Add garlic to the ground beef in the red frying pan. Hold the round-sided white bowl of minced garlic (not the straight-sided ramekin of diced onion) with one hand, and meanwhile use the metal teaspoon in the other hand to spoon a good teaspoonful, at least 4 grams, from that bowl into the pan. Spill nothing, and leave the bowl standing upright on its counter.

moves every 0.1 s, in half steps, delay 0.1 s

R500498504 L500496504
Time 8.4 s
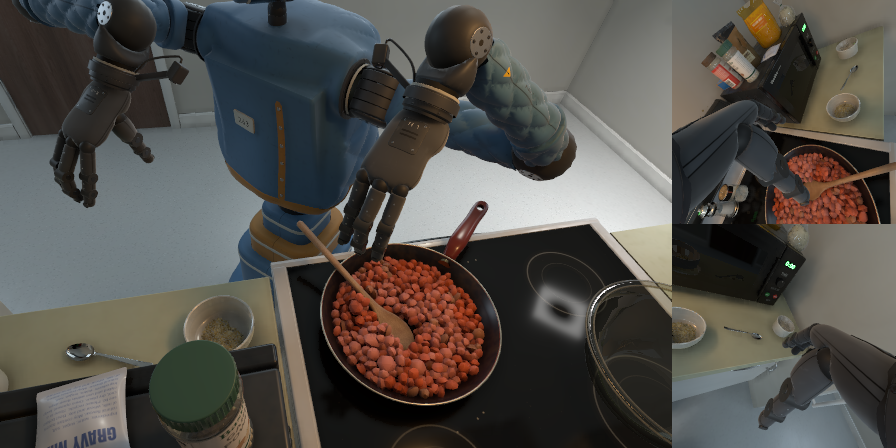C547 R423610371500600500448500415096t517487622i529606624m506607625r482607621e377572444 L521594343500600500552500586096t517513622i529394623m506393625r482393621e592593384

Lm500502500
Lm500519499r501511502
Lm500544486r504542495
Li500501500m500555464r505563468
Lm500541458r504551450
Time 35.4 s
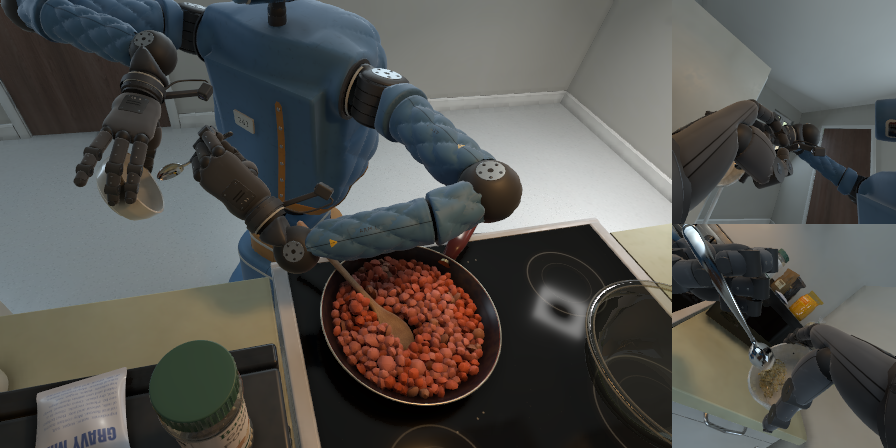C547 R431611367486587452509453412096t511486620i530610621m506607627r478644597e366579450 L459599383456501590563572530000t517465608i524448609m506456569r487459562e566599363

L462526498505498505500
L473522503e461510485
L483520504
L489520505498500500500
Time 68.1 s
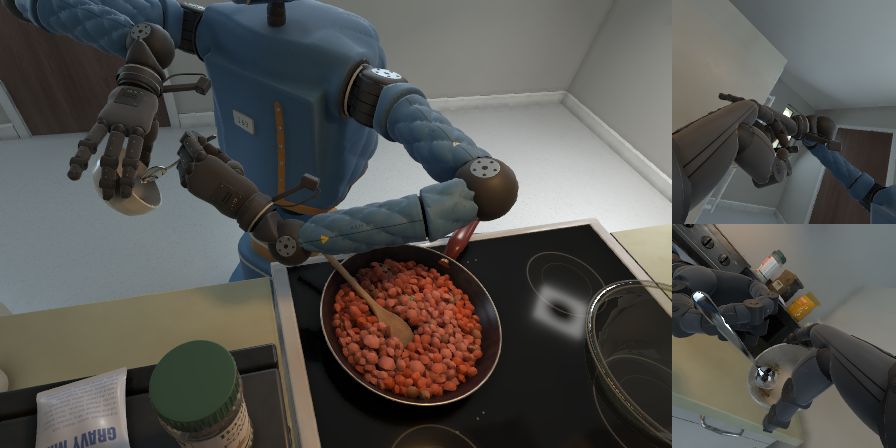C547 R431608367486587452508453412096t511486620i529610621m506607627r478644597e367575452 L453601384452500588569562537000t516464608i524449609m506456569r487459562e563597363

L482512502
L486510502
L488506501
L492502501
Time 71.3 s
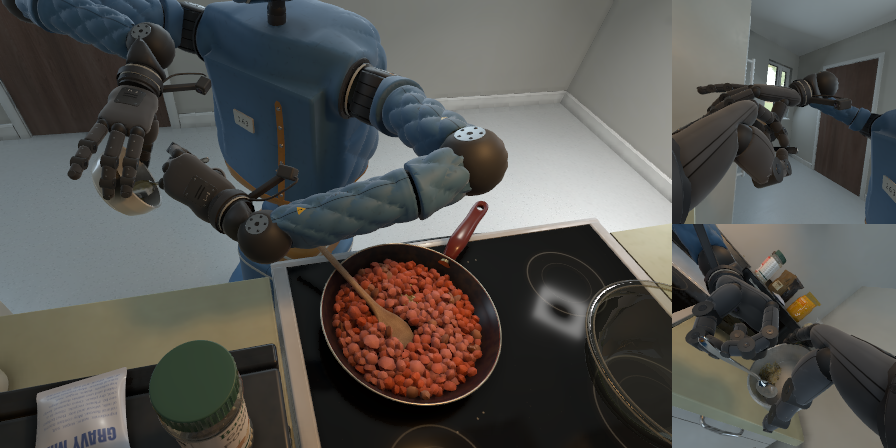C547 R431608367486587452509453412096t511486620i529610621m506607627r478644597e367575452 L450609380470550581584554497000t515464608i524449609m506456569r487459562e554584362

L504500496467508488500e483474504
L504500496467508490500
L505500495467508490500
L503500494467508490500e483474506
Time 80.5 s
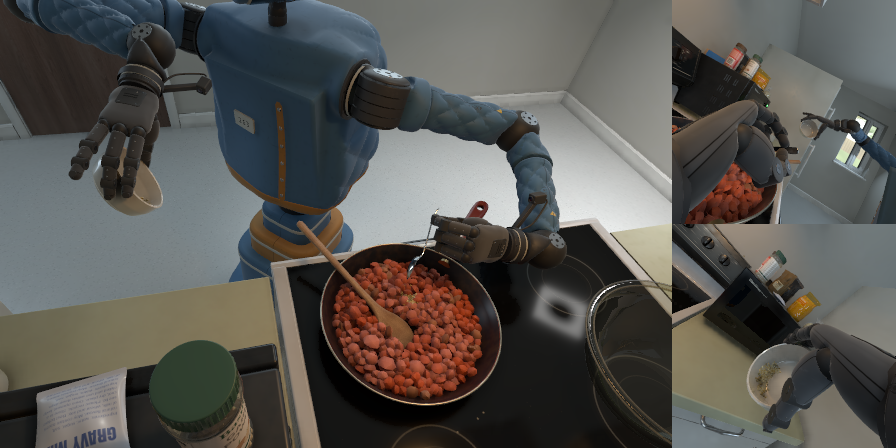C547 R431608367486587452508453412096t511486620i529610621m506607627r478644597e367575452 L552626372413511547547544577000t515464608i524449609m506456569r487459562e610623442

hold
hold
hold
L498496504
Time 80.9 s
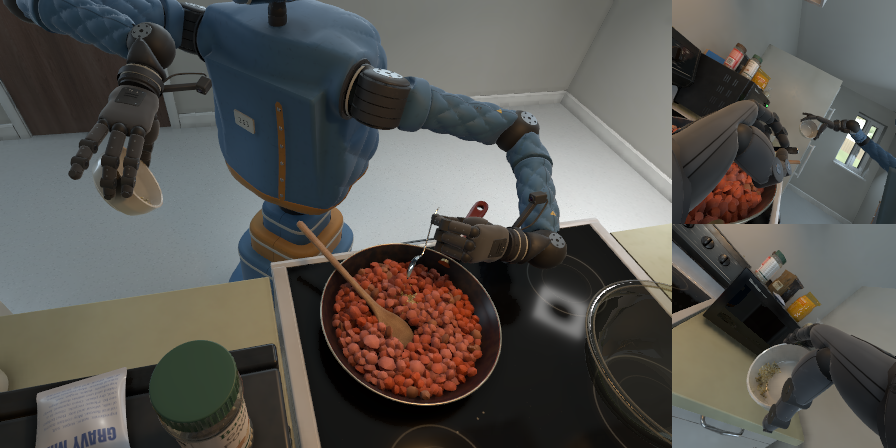C547 R431607367486587452508453412096t511486620i529610621m506607627r478644597e367575452 L552626372413511548547544576000t515464608i524449609m506456569r487459562e610623442

hold
hold
hold
hold
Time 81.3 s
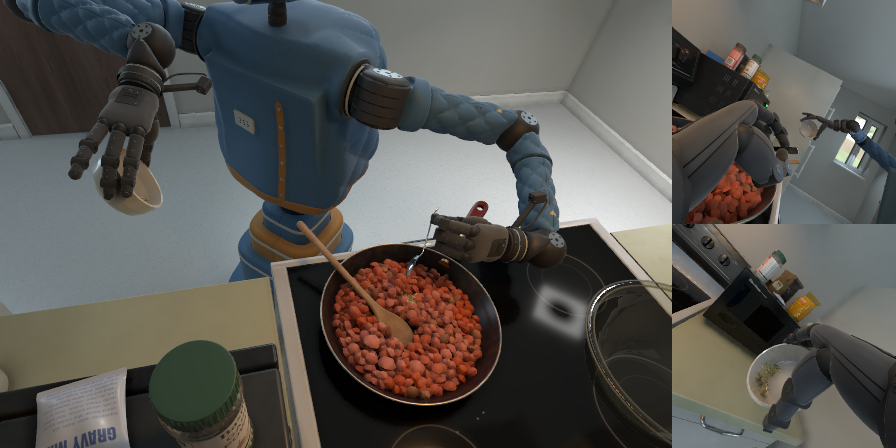C547 R431607367486587452508453412096t511486620i529610621m506607627r478644597e367575452 L552626372413511548547544576000t515464608i524449609m506456569r487459562e610623442

hold
L484484498491508489500
L471472493484516480500
L465468490481518476500
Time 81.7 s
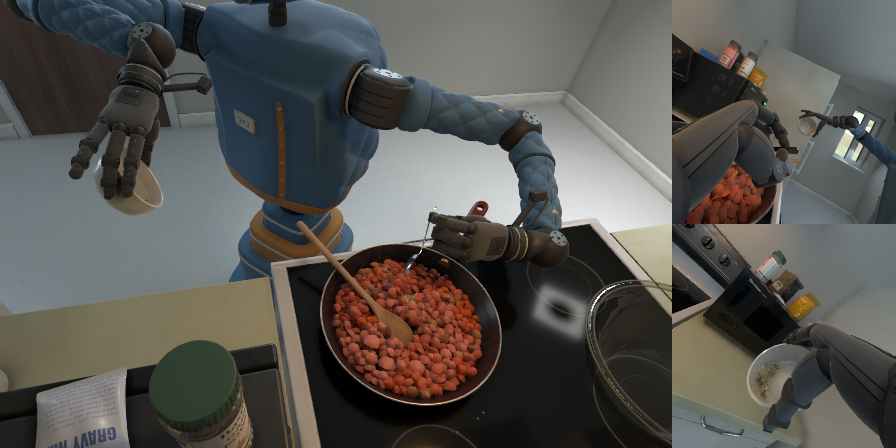C547 R431607367486587452508453412096t511486620i529610621m506607627r478644597e367575452 L549624372416518550553545572000t515464608i524449609m506456569r487459562e610621440

L465468492481516476500
L464466494481516476500
L464468494481518478500e498482447
L465468492481518478500e495486443
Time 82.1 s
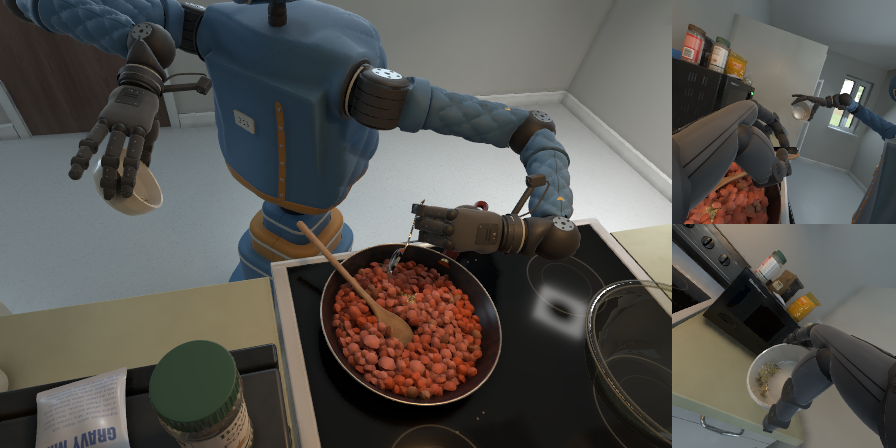C547 R431608367486587452508453412096t511486620i529610621m506607627r478644597e367575452 L542618369428540557569543558000t515464608i524449609m506456569r487459562e611615430

L465468490482516478500
L459472491481516478500
L451478488479518477500
L442488483478518481500
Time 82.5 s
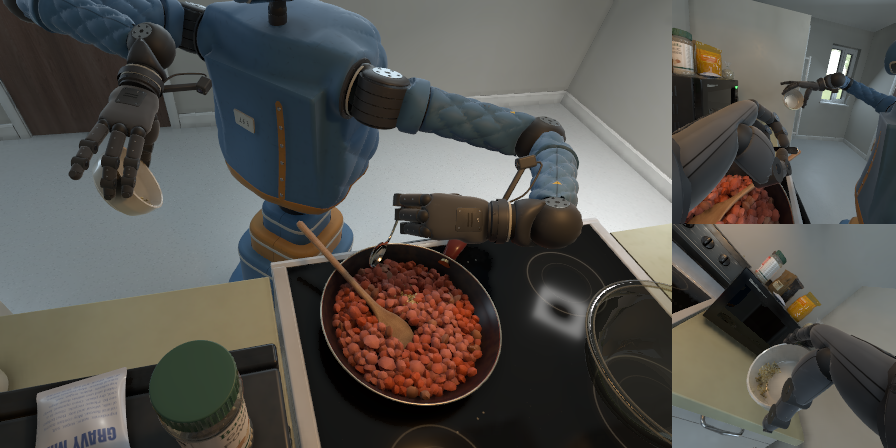C547 R431608367486587452508453412096t511486620i529610621m506607627r478644597e367575452 L534613367445560558583537542000t515464608i524449609m506456569r487459562e609611418

L432496480476516483500
L424500477474516483500
L422500477474518485500
L422502477474518485500
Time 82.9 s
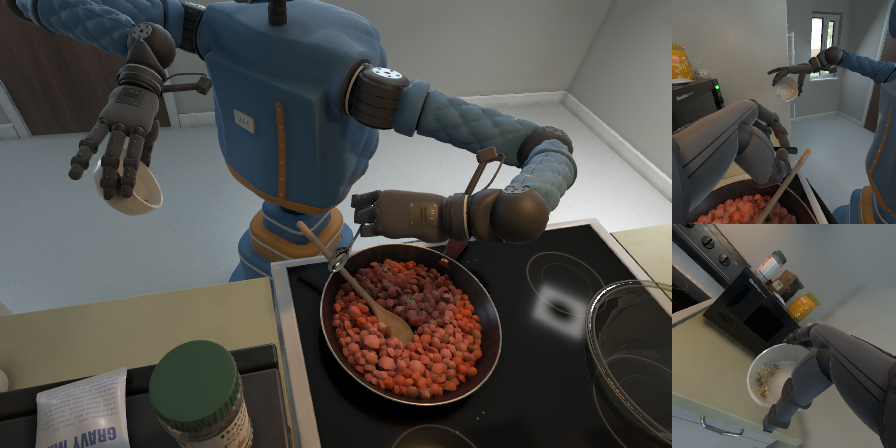C547 R431608367486587452508453412096t511486620i529610621m506607627r478644597e367575452 L519614361462577552592530523000t515464608i524449609m506456569r487459562e604606402

L422502477474516485500
L422502477474516485500
L422504479474516485500
L422508479474516485500
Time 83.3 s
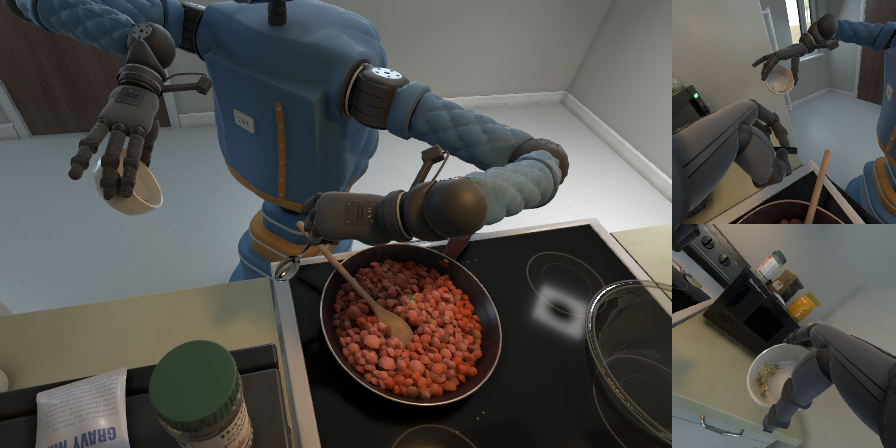C547 R431608367486587452508453412096t511486620i529610621m506607627r478644597e367575452 L503616355478589540597522505000t515464608i524449609m506456569r487459562e593602385

L424514479475516487500e435476440
L426528479477514489500e436478448
L428542481479512491500
L430556482481512494500
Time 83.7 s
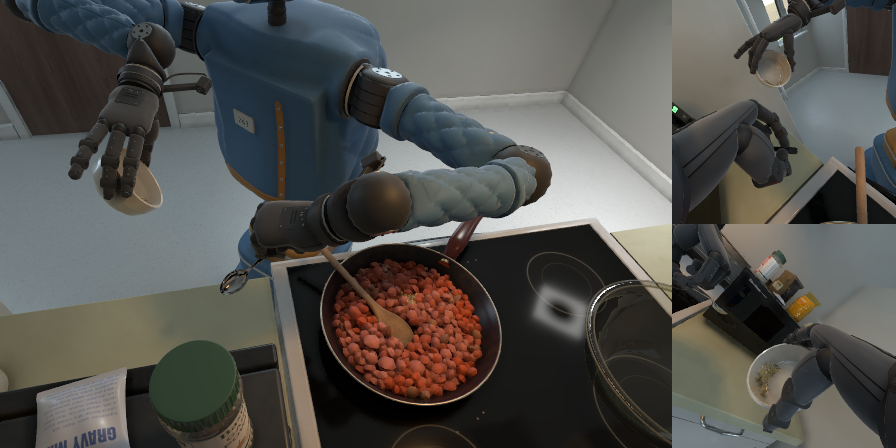C547 R431608367486587452508453412096t511486620i529610621m506607627r478644597e367575452 L486621349491596525599512491000t515464608i524449609m506456569r487459562e579597372

L432562482480512496500
L432564482480510496500
L432566482480510496500
L433566484482510496500
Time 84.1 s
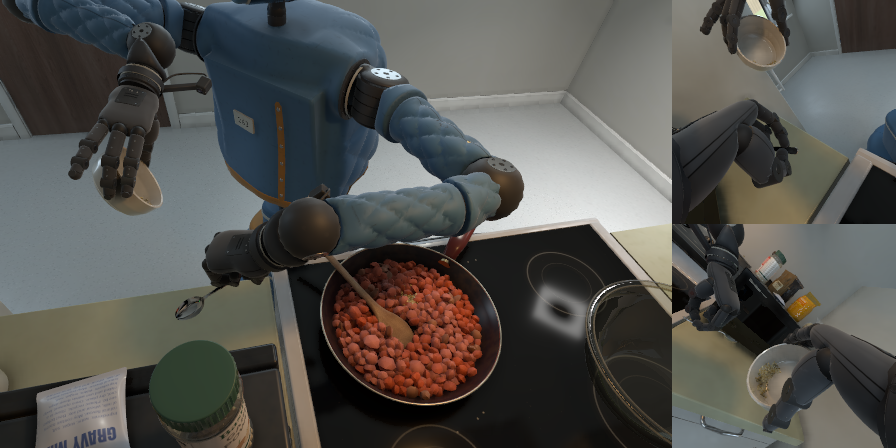C547 R431607367486587452508453412096t511486620i529610621m506607627r478644597e367575452 L471636343497599512598505481000t515464608i524449609m506456569r487459562e566597364

L439566485484508496500
L449566486486506498500
L463562488490504499500
L477554491
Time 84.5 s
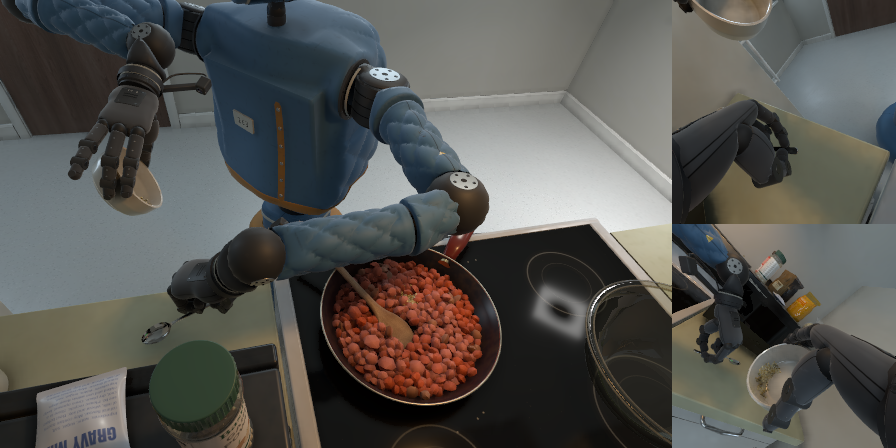C547 R431608367486587452508453412096t511486620i529610621m506607627r478644597e367575452 L459651339500600501597500474000t515464608i524449609m506456569r487459562e553601358

L487544494
L492532499
L498522502
L500510502
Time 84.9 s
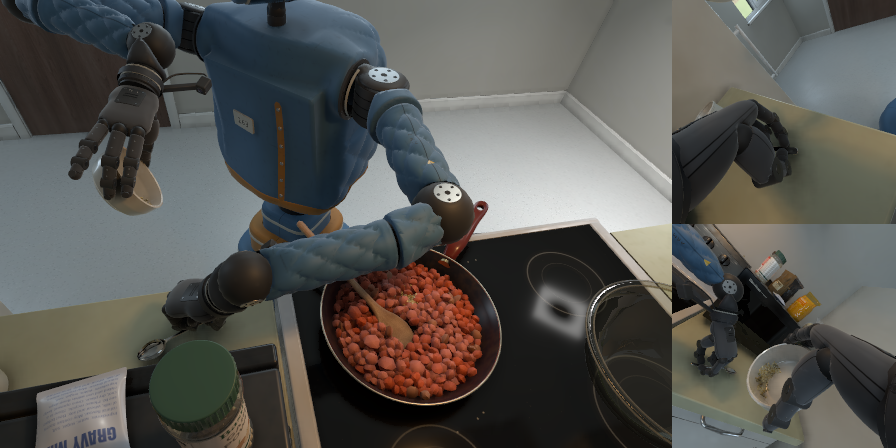C547 R431608367486587452508453412096t511486620i529610621m506607627r478644597e367575452 L456660337500600500597500474000t515464608i524449609m506456569r487459562e549605357

hold
hold
hold
hold
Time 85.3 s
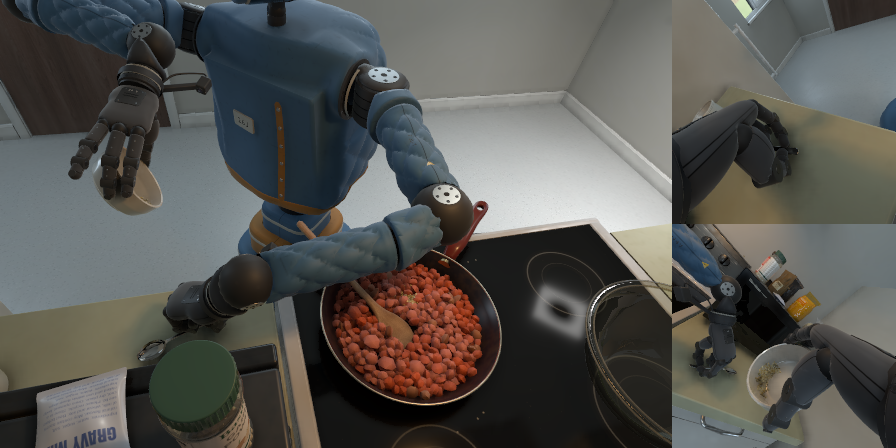C547 R431607367486587452508453412096t511486620i529610621m506607627r478644597e367575452 L456661337500600500597500474000t515464608i524449609m506456569r487459562e549606357

hold
Lt503496498i500503498
Lt501499499i500501499
Lt500501500i500499500
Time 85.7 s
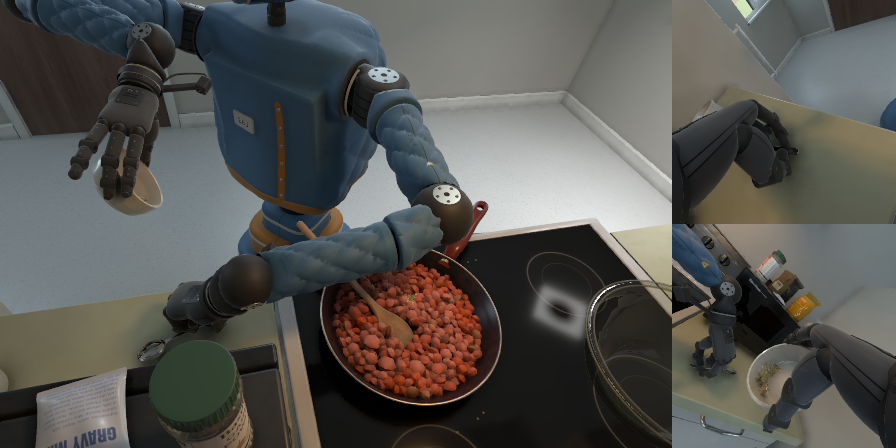C547 R431608367486587452508453412096t511486620i529610621m506607627r478644597e367575452 L456661337500600500597500474000t515464608i524449609m506456569r487459562e549606357

hold
Lt500502500i500498500
Lt500503500i500497500
Lt500505500i500495500
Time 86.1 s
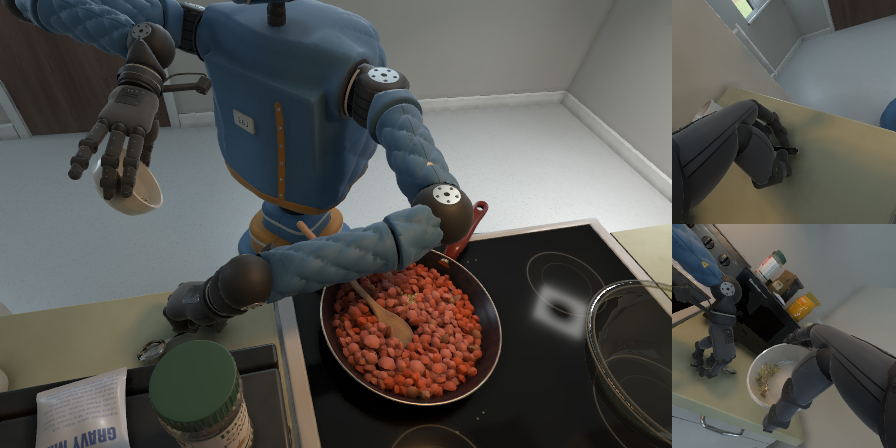C547 R431608367486587452508453412096t511486620i529610621m506607627r478644597e367575452 L456661337500600500597500474000t515466608i524447609m506456569r487459562e549606357

Lt501509500i501488500m500500503r500501502
Lt502507500m500500504r500501504
Lt502503500m500500504
Lt501499500r500500503
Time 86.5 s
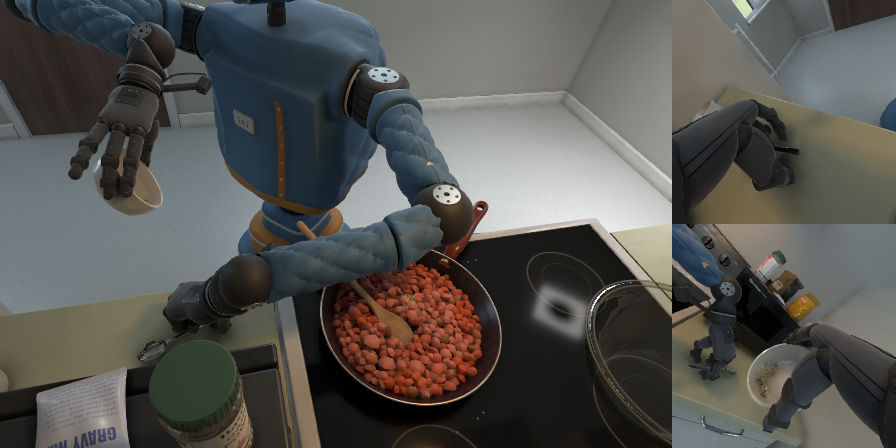C547 R431608367486587452508453412096t511486620i529610621m506607627r478644597e367575452 L456661337500600500597500474011t516474608i526436609m506456573r487460564e549606357

Lm500500502
hold
hold
L500498504500502500500
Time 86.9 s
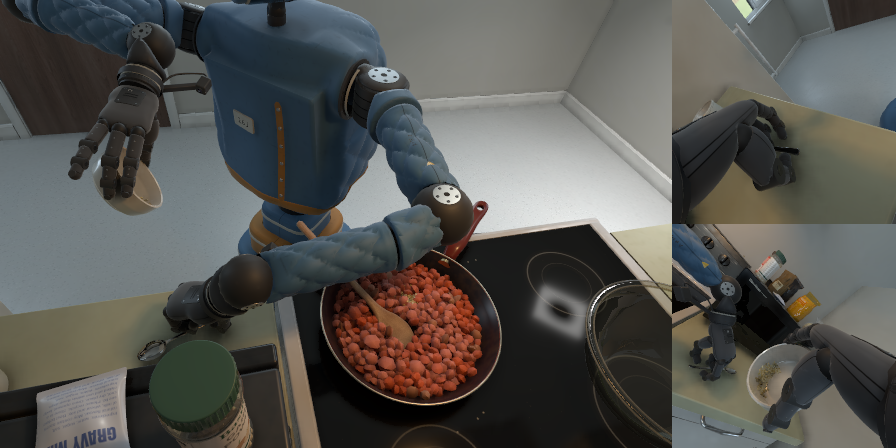C547 R431608367486587452508453412096t511486620i529610621m506607627r478644597e367575452 L456661337500600500597500474010t517472608i526435609m506457575r487460566e549606357

L500496504500512500500
L502494504500522500500
L502496504500528500500
L502496504500530500500
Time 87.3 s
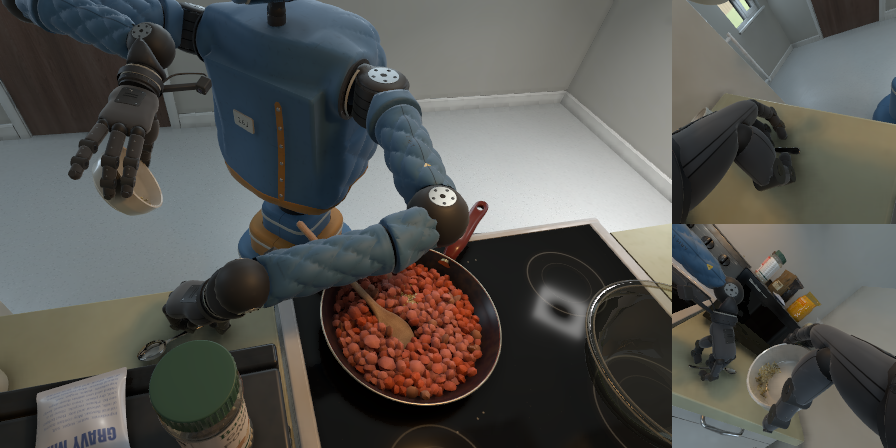C547 R431607367486587452508453412096t511486620i529610621m506607627r478644597e367575452 L456661338500600500593500463010t517472608i526435609m506457575r487460566e547607357

L502494504498530500500
L501494506498530500500
L501496506500528500500
L500496504500528500500
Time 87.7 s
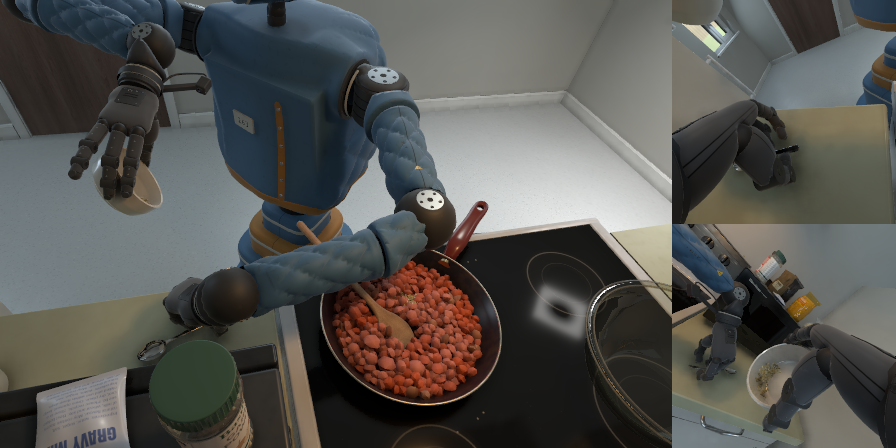C547 R431608367486587452508453412096t511486620i529610621m506607627r478644597e367575452 L456661338500600500582500443010t517472608i526435609m506456575r487460566e543608356

L500496502500518500500
L500496504
hold
hold
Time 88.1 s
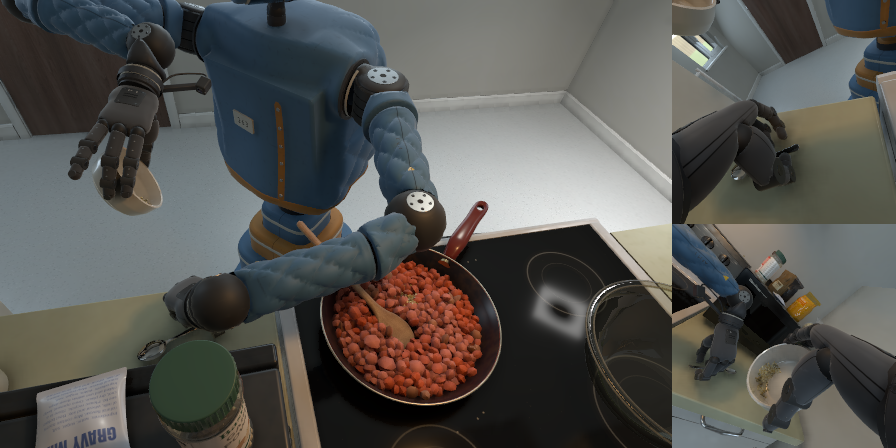C547 R431608367486587452508453412096t511486620i529610621m506607627r478644597e367575452 L456661338500600500575500434010t517472608i526435609m506456575r487460566e539609356

hold
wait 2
L502496502
hold
L502496502500502500500
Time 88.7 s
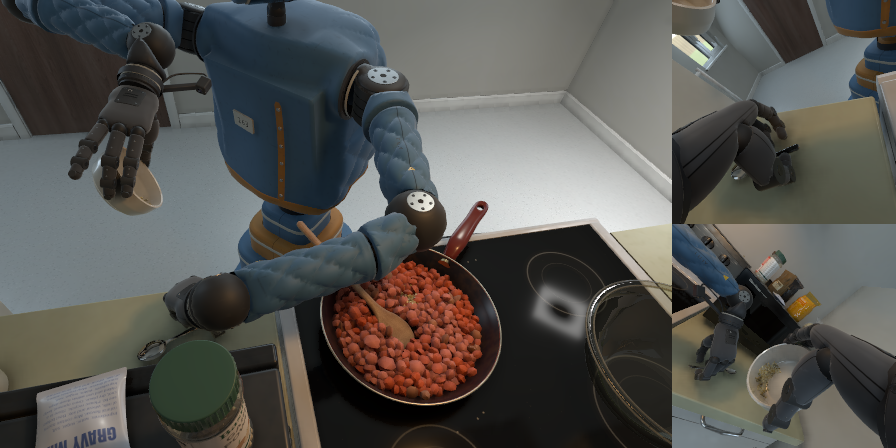C547 R431608367486587452508453412096t511486620i529610621m506607627r478644597e367575452 L457661338500600500576500435010t517472608i526435609m506456575r487460566e539608356

hold
hold
hold
hold
hold
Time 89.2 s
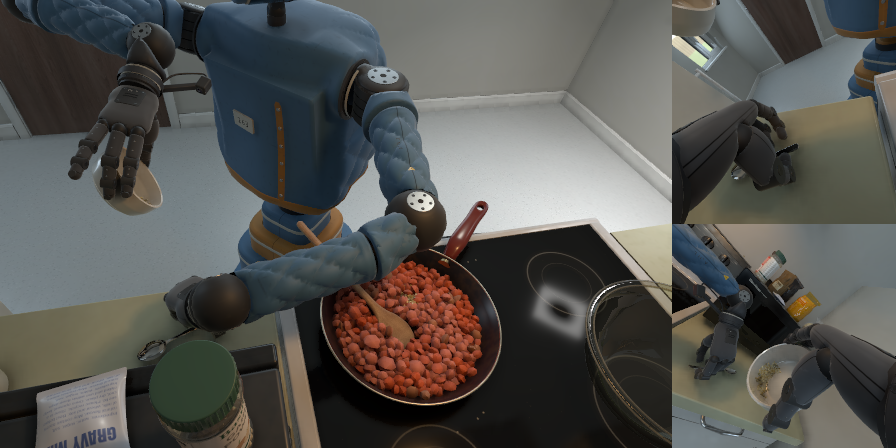C547 R431608367486587452508453412096t511486620i529610621m506607627r478644597e367575452 L457660338500600500575500434010t517472608i526435609m506456575r487460566e539608356

hold
L500498502
L500502502498498500500
L500504502498496500500
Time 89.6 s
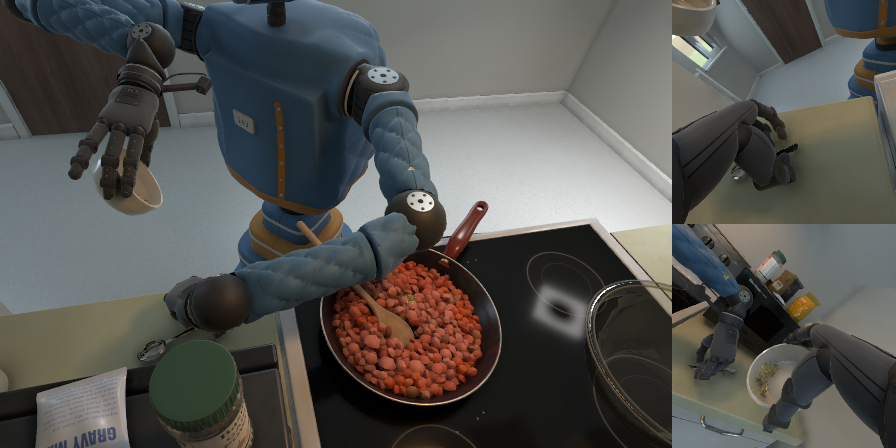C547 R431608367486587452508453412096t511486620i529610621m506607627r478644597e367575452 L457660338500600500575500434010t517472608i526435609m506456575r487460566e539609356

L500506502500496500500
L500506504500496500500
L500506504500496500500
L500506502500496500500
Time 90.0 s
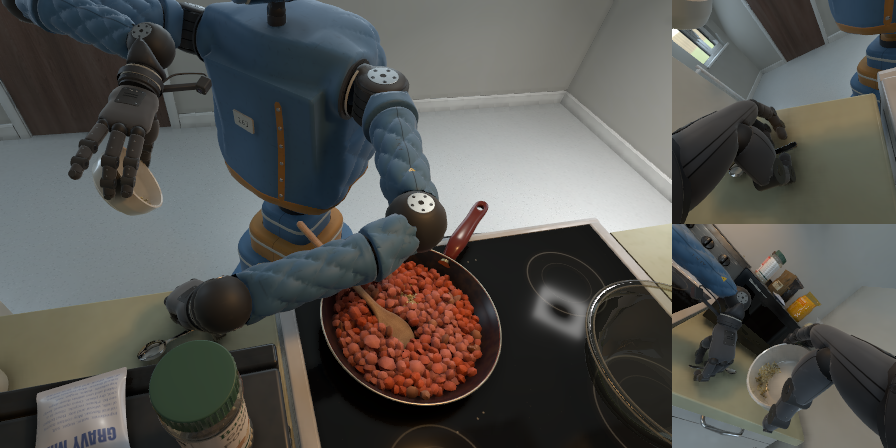C547 R431608367486587452508453412096t511486620i529610621m506607627r478644597e367575452 L457662338500600500577500436010t517472608i526435609m506456575r487460566e540609356

L500496504500500500500
hold
hold
hold
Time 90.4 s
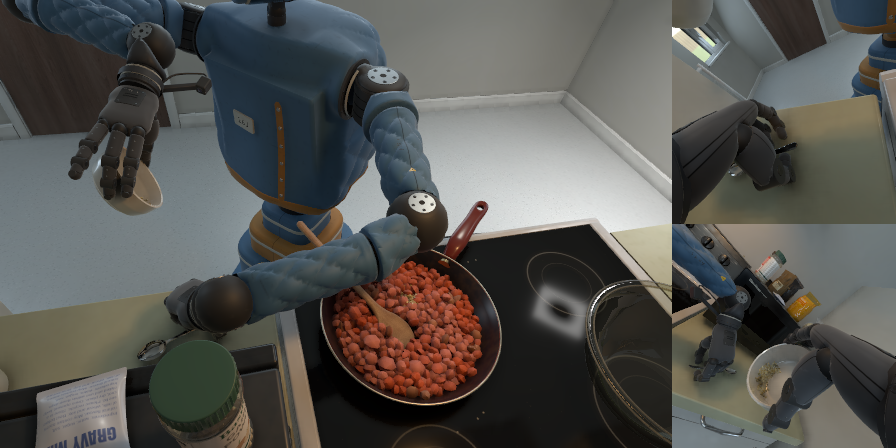C547 R431608367486587452508453412096t511486620i529610621m506607627r478644597e367575452 L457662338500600500577500437010t517472608i526435609m506456575r487460566e540609356

hold
hold
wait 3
L500498502500498500500t500496500i499505500
hold
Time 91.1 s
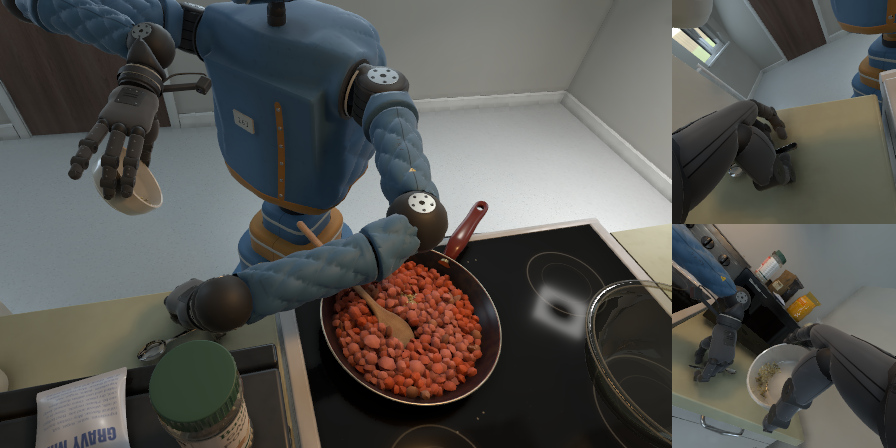C547 R431607367486587452508453412096t511486620i529610621m506607627r478644597e367575452 L456662338500600500577500437010t517472608i526435609m506456575r487460566e540609356

hold
Lt500498500i499505500
hold
Lt500498500i499505500
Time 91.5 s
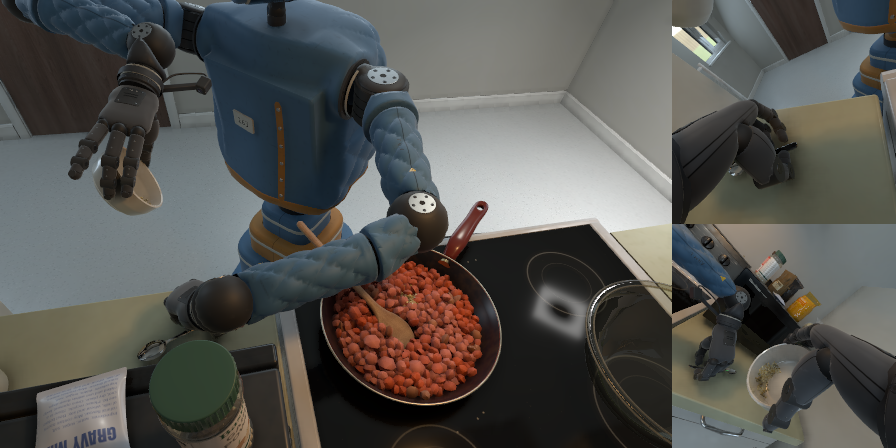C547 R431607367486587452508453412096t511486620i529610621m506607627r478644597e367575452 L456662338500600500578500437003t517468608i525441609m506456575r487460566e540609356

Lt500497500i499505500
Lt500497500i499505500
Lt500496500i499504500
L502500502t500499499i500501499
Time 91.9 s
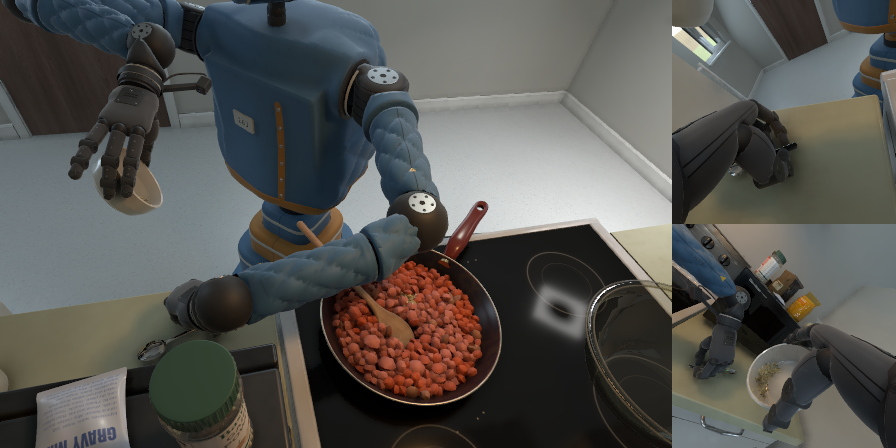C547 R431607367486587452508453412096t511486620i529610621m506607627r478644597e367575452 L456662338500600500578500437000t517466608i524447609m506456575r487460566e540609356

Lt501496498i500504497m500500498r500500498
Lt501493496i499507495m500500497r500500497
Lt502492496m500500497
Lt502491496m500500497r500500497
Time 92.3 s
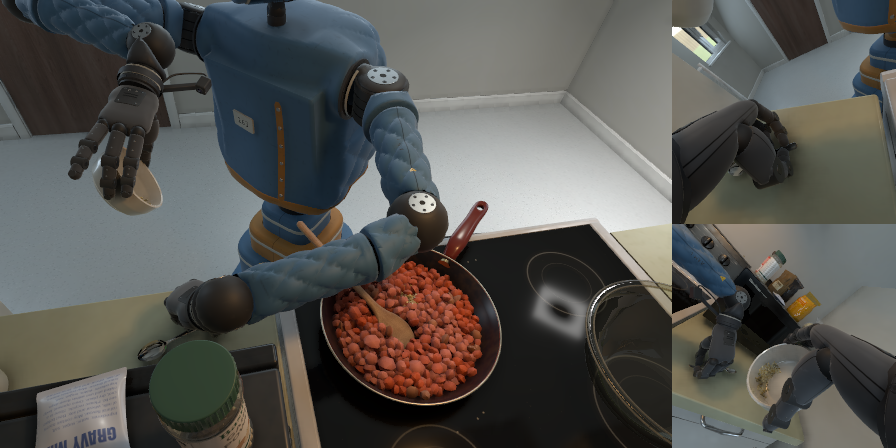C547 R431608367486587452508453412096t511486620i529610621m506607627r478644597e367575452 L457662338500600500578500437000t517466607i524448608m506456573r487459565e540609356

L500500502m500500497r500500497
Li500504500m500500497
Lt502492496i500503500m500500497r500500497
L500498504t502495497i500501501m500500497
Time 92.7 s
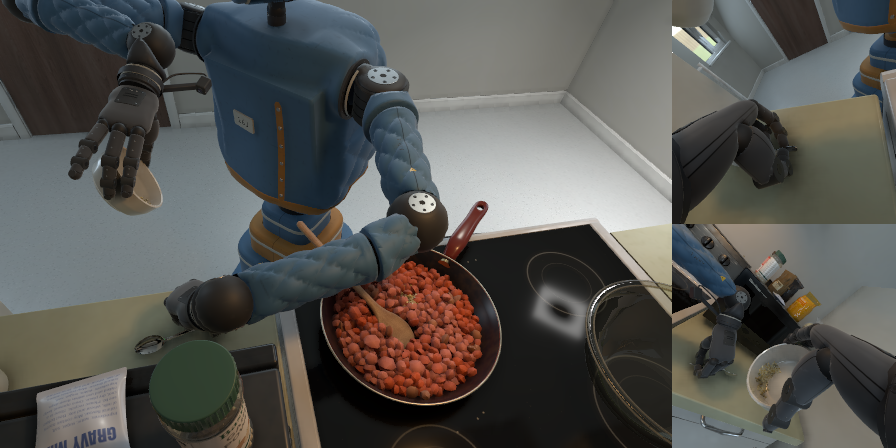C547 R431608367486587452508453412096t511486620i529610621m506607627r478644597e367575452 L457662338500600500578500437000t517465608i524450606m506456569r487459561e540609356

Lt501496498i500499502r500499498
hold
Lm500500501r500499501
Lt502495498i500503499m500500502r500500502
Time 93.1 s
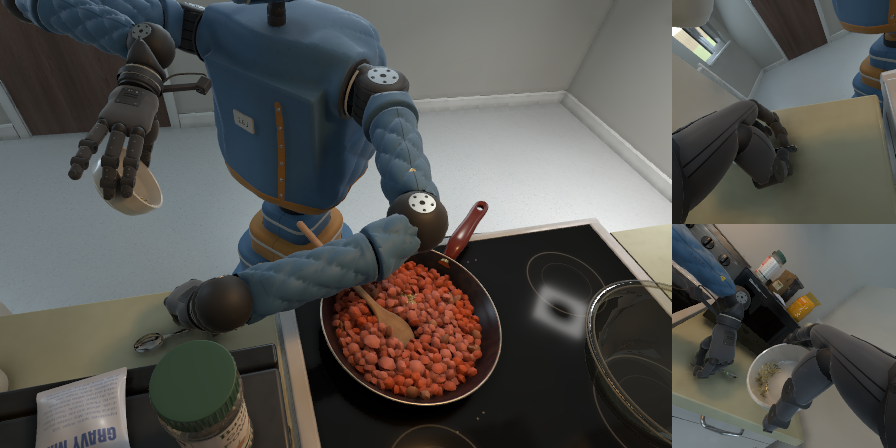C547 R431608367486587452508453412096t511486620i529610621m506607627r478644597e367575452 L456662338500600500578500437000t516465607i524449608m506456567r487459559e540609356

hold
hold
Lr500500501
hold
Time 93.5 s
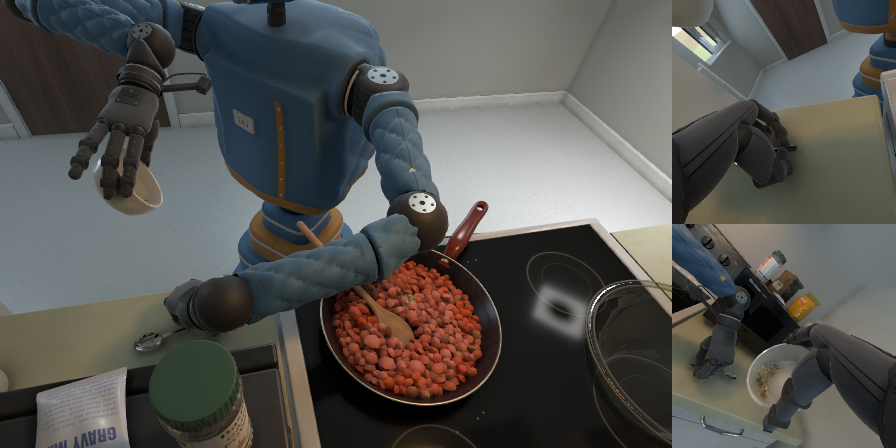C547 R431607367486587452508453412096t511486620i529610621m506607627r478644597e367575452 L456662338500600500578500437000t516464607i524449609m506456568r487459561e540609356

hold
hold
hold
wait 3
L500486502
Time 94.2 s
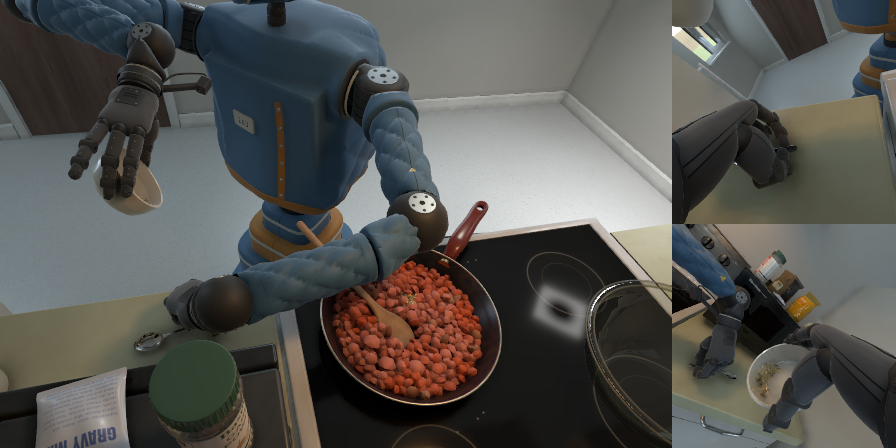C547 R431607367486587452508453412096t511486620i529610621m506607627r478644597e367575452 L456662338500600500578500437000t516464607i524449609m506456568r487459561e540609356

L502472504
L502458504
L501446506
L505434513
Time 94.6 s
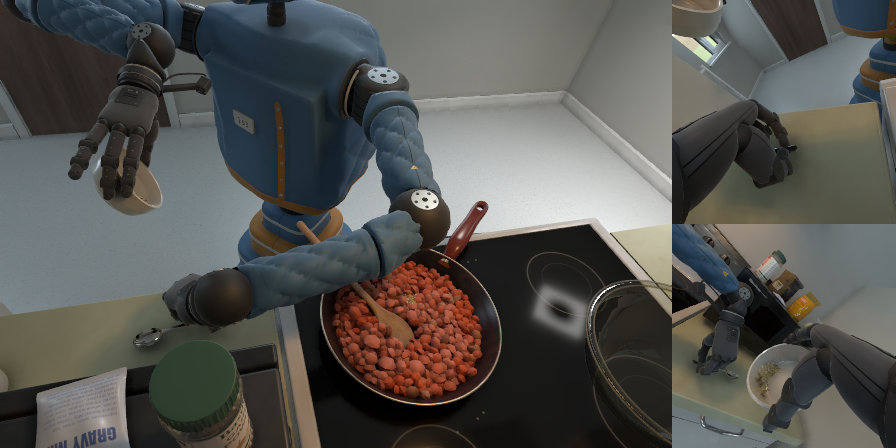C547 R431608367486587452508453412096t511486620i529610621m506607627r478644597e367575452 L457657338500600500578500437000t517464608i524449609m506456568r487459561e540607356

L508432517
L505456511
L502484504
hold
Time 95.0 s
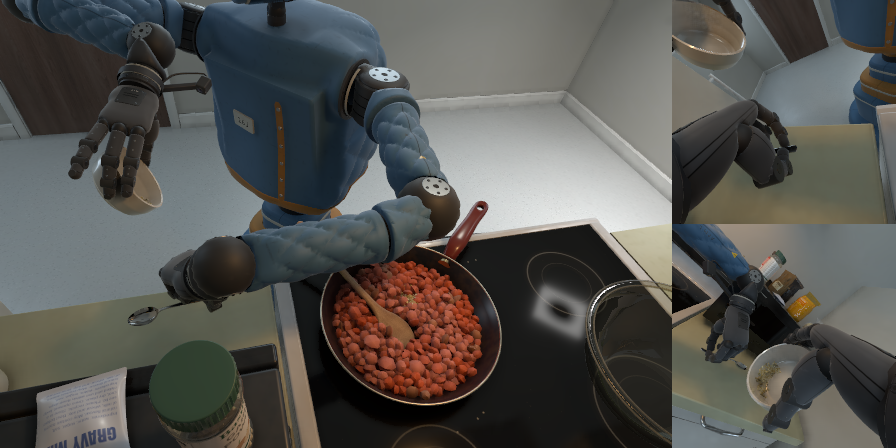C547 R431607367486587452509453412096t511486620i529610621m506607627r478644597e367575452 L458645340500600500578500437000t517464608i524449609m506456568r487459561e542602356

hold
hold
hold
hold
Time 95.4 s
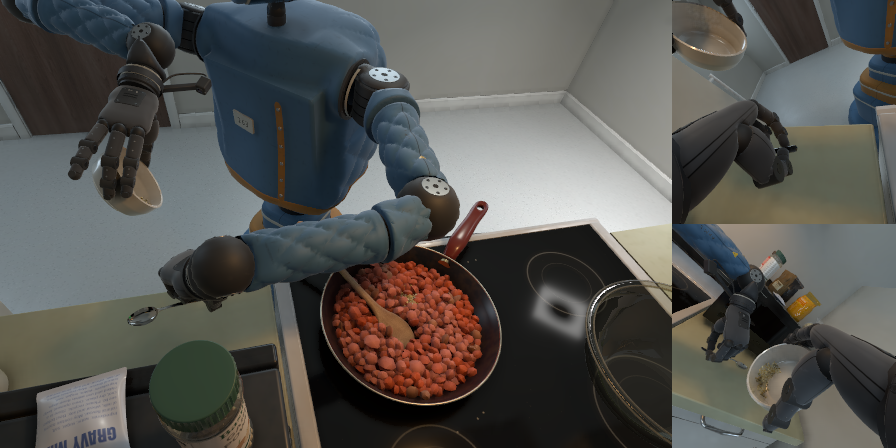C547 R431608367486587452508453412096t511486620i529610621m506607627r478644597e367575452 L458645340500600500578500437000t517464608i524449609m506456568r487459561e542602356

hold
hold
hold
hold
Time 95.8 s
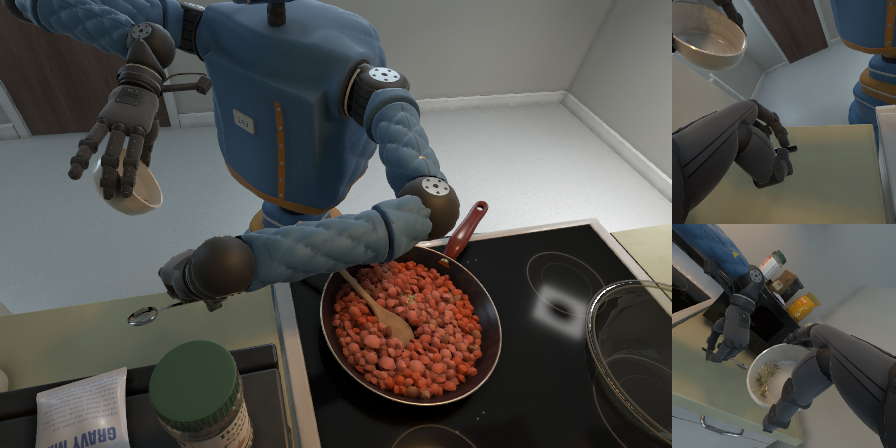C547 R431608367486587452508453412096t511486620i529610621m506607627r478644597e367575452 L458645340500600500578500437000t517464608i524449609m506456568r487459561e542602356

hold
hold
hold
hold
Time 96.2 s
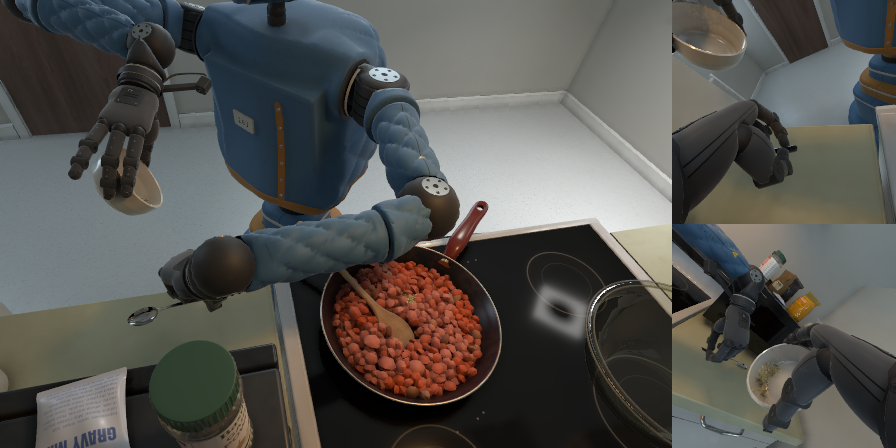C547 R431607367486587452508453412096t511486620i529610621m506607627r478644597e367575452 L458646340500600500578500437000t517464608i524449609m506456568r487459561e542602356

hold
hold
hold
hold
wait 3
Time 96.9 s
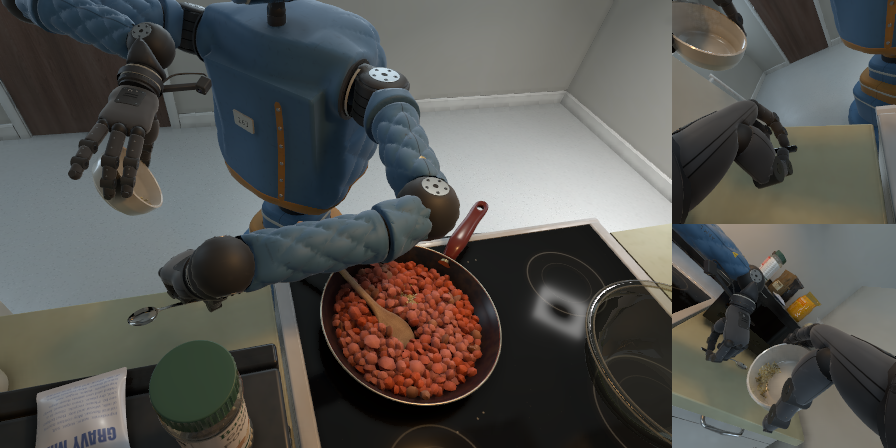C547 R431608367486587452508453412096t511486620i529610621m506607627r478644597e367575452 L458645340500600500578500437000t517464608i524449609m506456568r487459561e542602356

L516458518508498501500
L530420534518494500500
L537406541522494503500
L537412541522494503500
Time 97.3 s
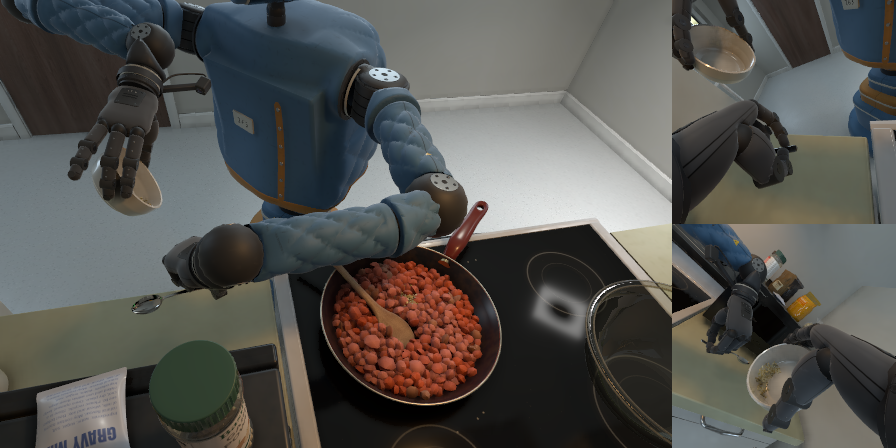C547 R431608367486587452508453412096t511486620i529610621m506607627r478644597e367575452 L461637344499600506579504439000t517464608i524449609m506456568r487459561e546600357

L536414538524494501500
L532418540526494501500
L529428542528494503500
L529438546530492506500
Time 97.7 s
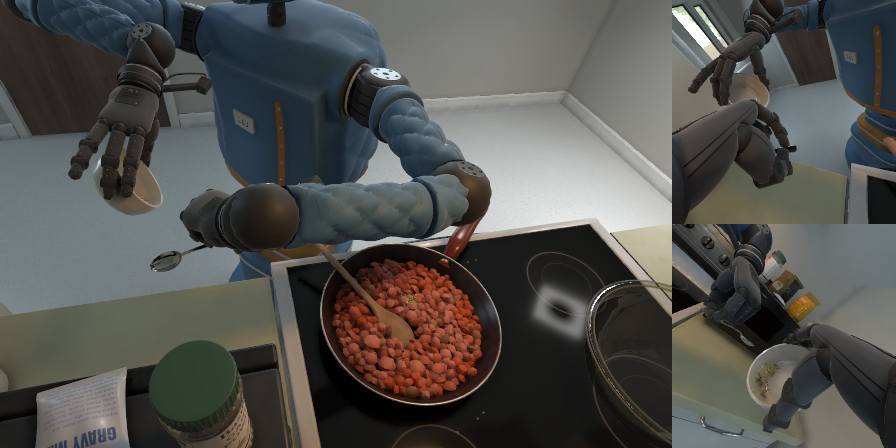C547 R431608367486587452508453412096t511486620i529610621m506607627r478644597e367575452 L469619352497597524582516445000t517464608i524449609m506456568r487459561e553596359

L527446547534492506500
L526450549536492506500
L524452549534490506500
L524454549533490508500
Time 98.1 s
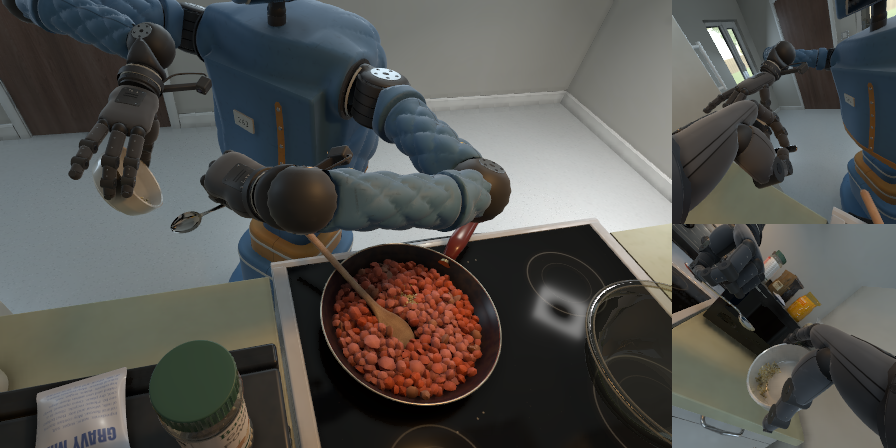C547 R431608367486587452508453412096t511486620i529610621m506607627r478644597e367575452 L475606363491588546584532456000t517464608i524449609m506456568r487459561e561597362

L522456549535492508500
L516462548535492508500
L505474547533490508500
L495484544533490508500
